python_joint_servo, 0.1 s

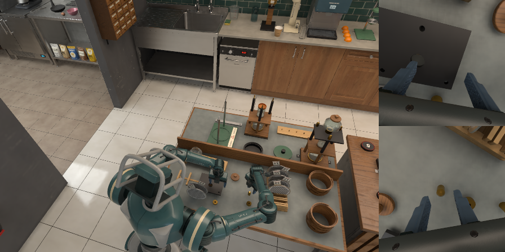R joints 83 44 -104 74 90 -70 61, 539 -306 72, 1 0 -100, -50 -86 0, 41. L joints 82 -10 -108 57 -88 71 -99, 474 -101 63, 0 0 -100, 22 -98 0, 83. Torso joints 399. Base. Camera -286 -420 1480, 57 38 -73, 51 -86 -5
right.servo_j([1.449, 0.772, -1.817, 1.293, 1.569, -1.224, 1.063])
right.gripper.move(0.041)
left.servo_j([1.431, -0.174, -1.891, 0.999, -1.529, 1.244, -1.734])
left.gripper.move(0.083)
torso.move(0.399)
base.move(0.000, 0.000, 0.000)

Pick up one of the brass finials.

left.servo_j([1.377, -0.186, -1.909, 0.953, -1.544, 1.207, -1.757])
